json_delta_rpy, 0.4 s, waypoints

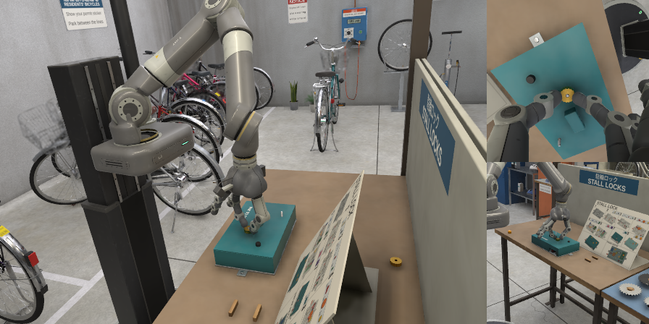R 458 -54 85, -7 2 -100, -93 35 7, 15, tips 0 -22 175, 30 111 167, 0 17 177, -30 112 167. Base. Camera 874 -759 599, -47 80 -38, 88 47 -10

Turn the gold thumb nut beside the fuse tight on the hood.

{"arm": {"position": {"x": -0.9, "y": 0.2, "z": -0.1}, "rotation": {"roll": 0.5, "pitch": -0.1, "yaw": 2.5}, "thumb": {"thumb_x": 0.0, "thumb_y": -1.0, "thumb_z": 0.0}, "index": {"index_x": 0.0, "index_y": 0.8, "index_z": -0.1}, "middle": {"middle_x": 0.0, "middle_y": 1.1, "middle_z": 0.0}, "ring": {"ring_x": 0.0, "ring_y": -0.1, "ring_z": 0.1}}, "base": {"forward": 0.1, "left": 0.0, "turn_left": 0.0}}
